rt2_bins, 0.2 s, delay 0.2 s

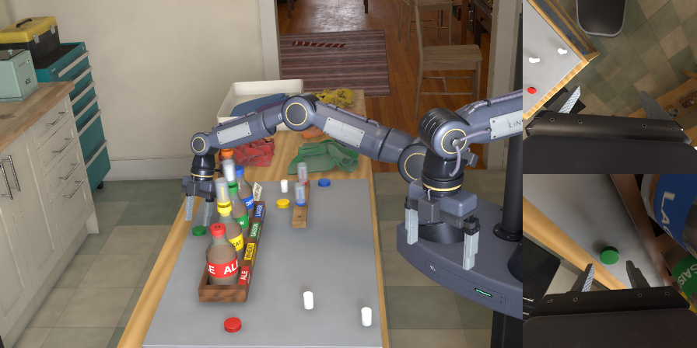R 424 -726 917, 33 9 -94, -25 97 0, 59. L 429 119 1189, 0 0 -100, 0 100 0, 110. Base. Camera 1246 708 1829, -54 -72 -43, -77 63 -9

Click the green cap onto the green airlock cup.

0 129 127 115 128 128 128 118 128 128 128 128 128 128 0 128 128 128
